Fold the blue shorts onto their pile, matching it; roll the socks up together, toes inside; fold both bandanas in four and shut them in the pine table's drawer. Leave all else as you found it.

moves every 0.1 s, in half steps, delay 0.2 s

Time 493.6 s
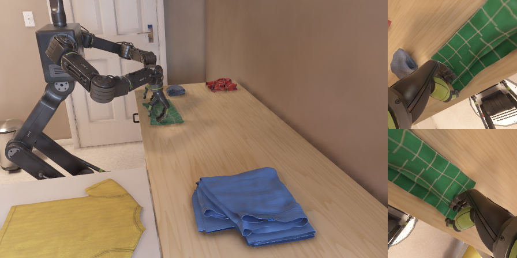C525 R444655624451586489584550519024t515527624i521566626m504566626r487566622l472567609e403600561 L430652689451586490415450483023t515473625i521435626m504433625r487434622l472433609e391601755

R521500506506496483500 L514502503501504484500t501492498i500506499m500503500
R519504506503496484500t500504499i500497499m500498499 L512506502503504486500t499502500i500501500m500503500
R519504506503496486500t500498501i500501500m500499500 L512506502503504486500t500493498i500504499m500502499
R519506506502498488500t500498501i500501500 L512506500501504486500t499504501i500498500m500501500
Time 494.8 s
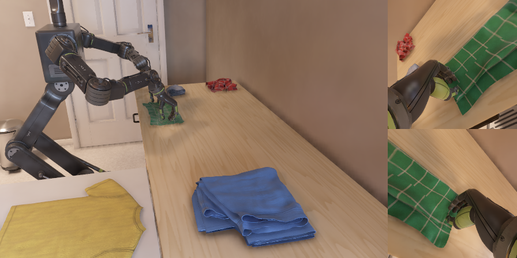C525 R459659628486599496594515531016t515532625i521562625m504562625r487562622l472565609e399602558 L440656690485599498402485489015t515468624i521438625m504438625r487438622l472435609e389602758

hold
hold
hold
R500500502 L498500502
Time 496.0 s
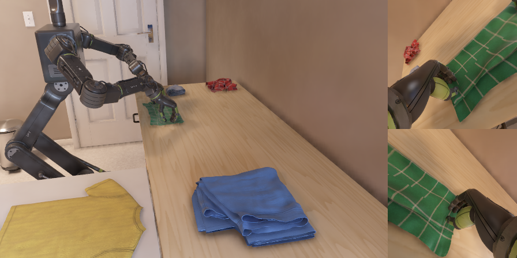C525 R460661628497600500595502531016t515531624i521562625m504562625r487562622l472565609e396603557 L441659690498600500401498489015t515468624i521439625m504438625r487438622l472435609e387604759

R496508501m500502501 Li500498501m500499501
Ri500501501
hold
Lt500500501i500497501m500498501
Rm499502501
hold
Ri500502500 Lt500501500i501497501
L496510501i501497501
R496508499t501490499i500513500m500513500r500510500l500510500 L494510501500500500500t500511500i501486501m501488501r500490500l500491500
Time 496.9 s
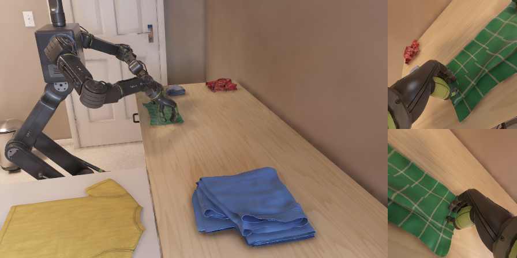C525 R460661628498600500595502531016t515531624i521561625m503562625r487562622l472565609e396603557 L441659690498600499401498489015t515468625i521439625m504438625r487438622l472435609e387604759

R494508499498500498500t501474499i500528499m501523500r500521500l500520500 L492510500502500498500t500526499i501472499m501477500r500480500l499481501
R492508498t501457498i499542498m501541498r500529500l498528498 L490508500502500498500t501542497i500459498m501460498r500473500l499475499
R490508498t502453495i499549493m501549494r500532500l500528494 L490508500t501543495i500456494m501462497r500479501l500477496
R492508498t501458489i500538490m501542492l501518493 L491508502t501533493i499466492m501466494r500483499l502487496
R492504498t500490498i501510497m501528493r500513499 L491508502t501510497i500498500m500479495r500491499l501494497
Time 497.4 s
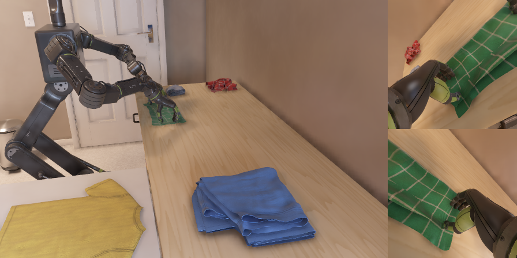C525 R460661628499600500595501531058t516510624i521584625m504583625r487582622l471585609e396603556 L440659690500600500401500489059t515490625i522415625m505417625r487418622l471416610e387605759

R492502500t498507502i501491504m500503500 L491504502t499491503i500513505m499490497
R490504500t498513506i501489506m499488506r500503499l499504498 L489504502t499485505i500516506m499507503
R490504500t499508503i500492503m499483507 L489506502i500511503m499514505l500499500
R490506498i500493503m499486505 L488508500t500494502i500511503m499516505
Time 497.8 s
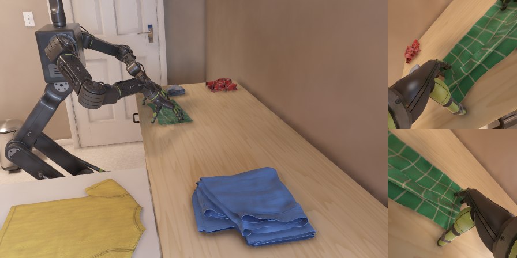C525 R459662628499600499595501531096t516480620i521613621m505625618r487606622l473600604e395603555 L439660690500600501401500489096t516516621i521392622m505384619r487402622l472403606e386606759

R488506498500500502500t500502501m500488503 L488508500t500491502m500507503r500502500l500502501
R489508496i500495502m500488503r500499501 L485510501t500485502i500509502m500506502
R489510496t500501501m500489503 L485510501t501479501i500511502m500507502
R488510498m500489503 L487510501t501477501i500512502m500508502
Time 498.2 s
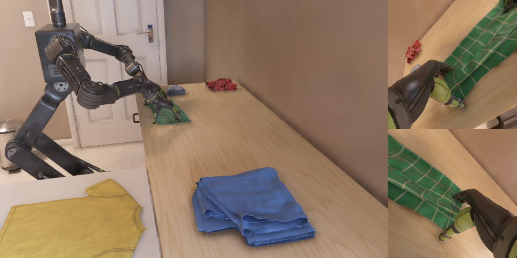C525 R457662627501600500595499531096t515488623i521606624m504611624r487607621l472604602e393603554 L437659689502600500401502489090t515503625i521401625m504395624r487403622l472403606e386606759

R486510497m500489503 L489512502t501482500m500506501r500501500
R486510497i501499500m500489502 L489512502t501491500i500506500m500504500r500502500l500501501
R488512498m500489502 L489510502t501499500i500502500m500502500r500503500
R488512498i501501500 L489510502t500503499i500502499m500502500r500504500l501504501
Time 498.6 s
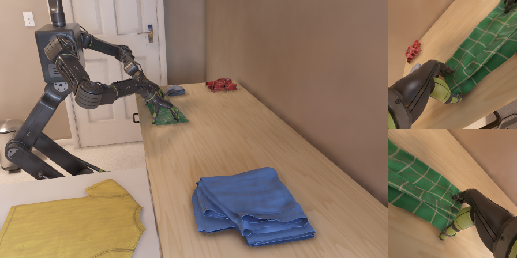C525 R456662627502600500595498531096t515489623i521603625m504608625r487606622l472604602e393603554 L436659689501600500401501489069t515489626i521409627m504401626r487404622l472404606e385606759

R487510495499500506500t500499500i500503499 L487510501t500505499i500501499r500504500
R487510495i500504499 L485508501t500506499m500502500r500504500l500502501
R486510497t501499500i500504499 L485508501i500502499m500504500r500504500l499501500
R486510497i500504499m500491502 L488508500i500502500
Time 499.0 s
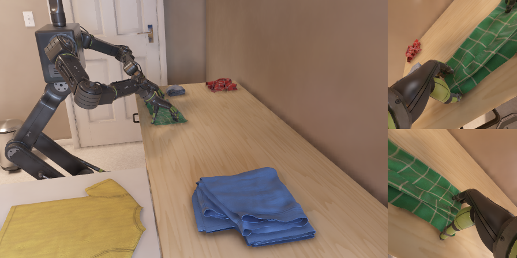C525 R455662627502600501595498532096t515489623i521602626m504606625r487606622l472604602e392603553 L435659689501600500401501489067t515488625i521409626m504402625r487408622l473410609e385606760

R486510497 L488508500500500502500t500502500r500503500l500501500
R486510497i500501500 L488508500t500502500m500504501l500501500
R486510497 L487508501i500502500r500502500
R487510495 L487508501
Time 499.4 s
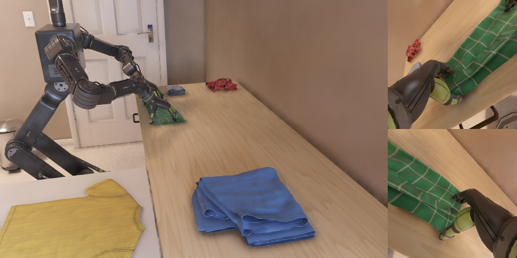C525 R454662626502600501595498532096t515488623i521605624m504606625r487606622l472604602e391602552 L433659689501600500401501489069t515490625i521410625m504404625r487412622l472411609e385607760

R487510495
R486510497i500501500 L492510500
R486510497 Lt500503500
R486510497 Lm500503500
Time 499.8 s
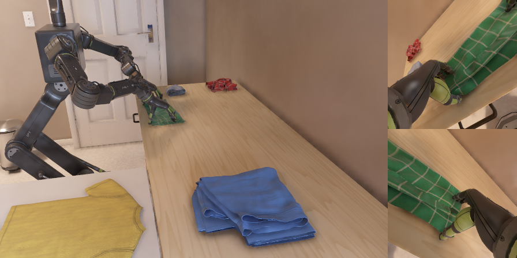C525 R452662626502600501595498532096t516488623i521604625m504605625r487606622l472604602e390602551 L432659689501600500401501489068t515491625i521411625m504404625r487414622l472412609e384607760

R487510495499500504500 L492508500
R488510498
R490508498t499500500 Lt500502500
hold
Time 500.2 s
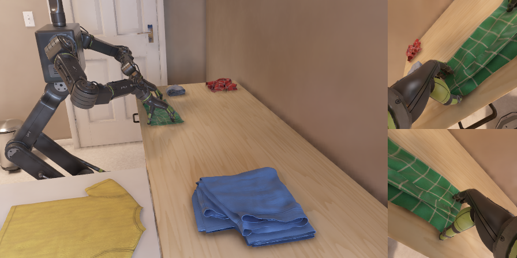C525 R451662625503600501595497532096t516488623i521605624m504605625r487606622l472604602e389601550 L432659689501600500401501489068t515491625i521411625m504405625r487414622l472412609e384607760

R492510498
Rm501493501
hold
R494504499t500510501i500486501m500499500r500490500l501492504 L493504503t501495499i500504500m500505500
R494494499498502508500t500511501i500485501m500501500r500489500l501491505 L493494503501498504500t501482498i500511500m500508500
R496486501498502508500t500514501i500488500r500490499l500492504 L496484501501496504500t502468494i500519499m500512500r500502500l500501500
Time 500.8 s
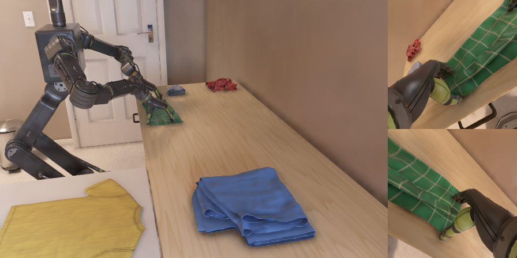C525 R451662625503600501595497532096t515489623i521604625m504604625r487606622l472604603e389601550 L432659689501600500401501489068t515491625i521411625m504405625r487414622l472412609e384607760

R498476502499500506500t500512500i500490500r500490499l500491503 L498476500500496502500t503465491i500522497m500514499r500505500l500505500
R501472504499500504500t500512500i500488500r500489500l500489502 L500474502500494500500t503472490i500520496m500515498r500510500l500510500
R507476504497500504500t500511500i500489500r500487500l500489501 L505476503500492500500t498520505i500495501m500507501r500508500l500508500
R511484504t500511500i500495500r500488500 L507484504500492500500t497530508
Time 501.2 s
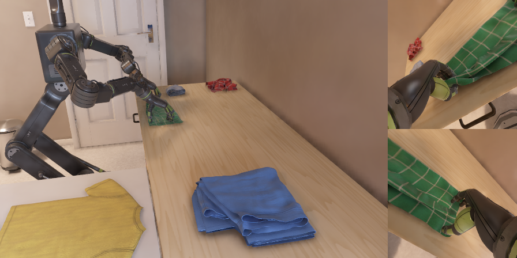C525 R450659625498600500595502531075t515505625i521586626m504605625r487590621l472591608e390600550 L431656689499600501401499487015t517457618i521433623m504420624r487418622l472416609e385606760

Rt500499500r500503500l500498501 L504492503t497529507i500488503
Rt501512498i500492499m500494500r500506500l500505500 Lt499510501
Rt500502500i500497500r500496500l500496500 Lt500502500i500499500
Rt500503500m500489500r500495500l500496500
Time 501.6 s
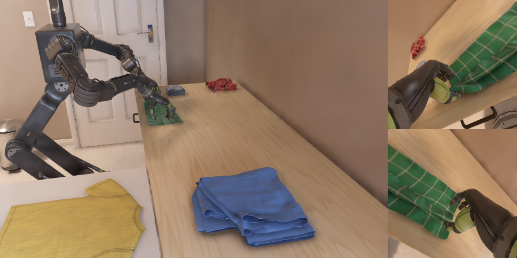C525 R452656625497600499595503531063t515514625i521578626m504605625r487583622l472583609e392600551 L433653689499600501402499482043t515482624i521424626m504424625r488424622l472422609e386605759

Rm500488500r500495500
Rm500488500r500497500l500498500
Rm500488500
Rm500488500
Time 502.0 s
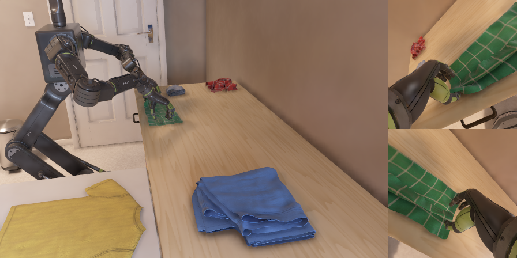C525 R452656625497600499595503531050t515518624i521575626m504591625r487579622l472580609e392600551 L433653689499600501402499482043t515482624i521424625m504424625r488424622l472422609e386605759

Rt500503500i500498500m500499500
R500496502t499500500i500500499m499500500 L498494502
R507490504500500498500t500504499i500498499m500498499 L494484501500498500500
R513484505t501513497i500494499m500493499 L492476500500496498500
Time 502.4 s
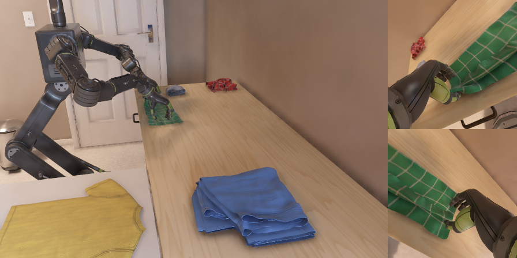C525 R452656625497600499595503531044t515520624i521574625m504582626r488576622l472578609e392600551 L433653689499600501402499482043t515482624i521424625m504424625r488424622l472422609e386605759

R517484506501500496500t500498500i500501501m500495500 L494472501498496498500
R521486506501500496500i500503501 L497472504498496500500
R523490507m500499500 L501474506500494500500
R521492506500500498500m500499500 L507478506500494500500
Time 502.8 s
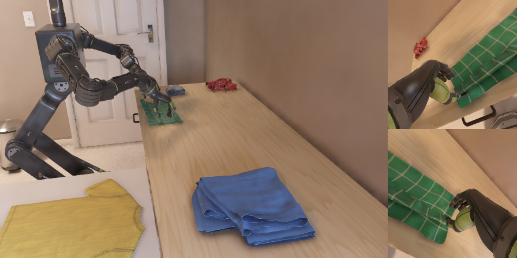C525 R456654626499600499595501531036t515524623i521572625m504577625r488576622l472578609e393600552 L432648689500600500402500480043t515482624i521424625m504424625r488424622l472422609e387604759

R519494506 L513480507500494500500
R517496506 L519484508500494500500
R515496505 L521488508500494500500
R515496505 L523490509
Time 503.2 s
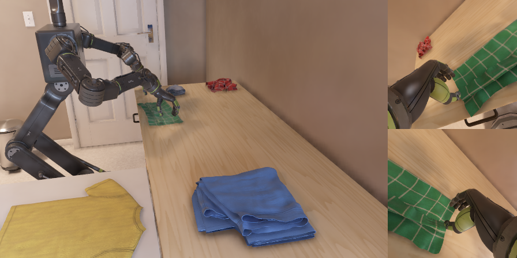C525 R461653627500600500595500531042t515518624i521575626m504576625r488576622l472578609e395600554 L434644691500600500403500476043t515482624i521424625m504424625r488424622l472422609e388603758

R517496506 L523494509500496500500
R517498506 L523498509500494500500
R515500505 L523506509e505494497
R516500503500502500500 L521512508500496500500
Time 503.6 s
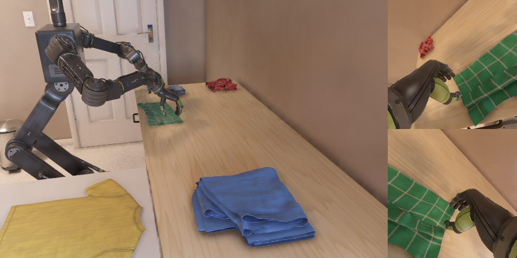C525 R465653628500600500595500531042t515518624i521575626m504576625r488576622l472578609e397601556 L439643692499600500404499472043t515482624i521424625m504424625r488424622l472422609e389601758

R514500503500502502500 L517516508
R513500505 L515518507498496500500
R511502504 L515518507
R509502504 L515520507500498500500
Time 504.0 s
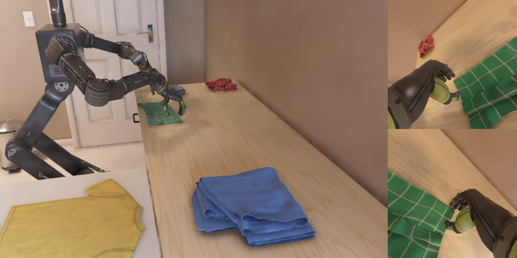C525 R468653629499600500595501530042t515518624i521575626m504576625r487576622l472578609e399602559 L444646694499600500405499469043t515482624i521424625m504424625r488424622l472422609e390601757

R510502502500502500500 L513520505500498500500
R508502502 L509518504500498500500
L504510503
hold
